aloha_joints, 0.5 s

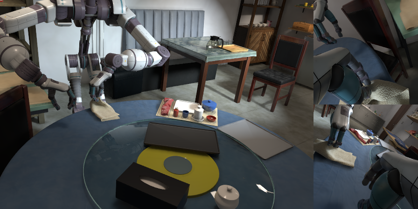R joints 95 60 -87 79 129 -59 -77, 742 -350 140, 3 14 -99, 20 97 15, 36, tips 21 30 153, 30 86 154, 6 86 154. L joints 74 29 -73 111 50 -61 10, 581 -118 81, 1 0 -100, -41 91 -1, 1, tips 22 -49 151, 29 -70 154, 6 -71 153. Torso joints 482. Base. Camera 2048 -608 794, -76 48 -43, 49 86 9
[1.289, 0.506, -1.280, 1.937, 0.880, -1.063, 0.179, 0.01, 0.022, -0.049, 0.151, 0.029, -0.070, 0.154, 0.006, -0.071, 0.153, 1.660, 1.046, -1.511, 1.378, 2.251, -1.026, -1.343, 0.30, 0.021, 0.030, 0.153, 0.030, 0.086, 0.154, 0.006, 0.086, 0.154, 0.482, 0.000, 0.000, 0.000]

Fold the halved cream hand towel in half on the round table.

[1.342, 0.440, -1.290, 1.906, 0.908, -1.142, 0.214, 0.00, 0.024, -0.060, 0.147, 0.029, -0.060, 0.150, 0.006, -0.068, 0.152, 1.658, 1.045, -1.512, 1.378, 2.252, -1.025, -1.344, 0.30, 0.021, 0.030, 0.153, 0.030, 0.086, 0.154, 0.006, 0.086, 0.154, 0.483, 0.000, 0.000, 0.000]
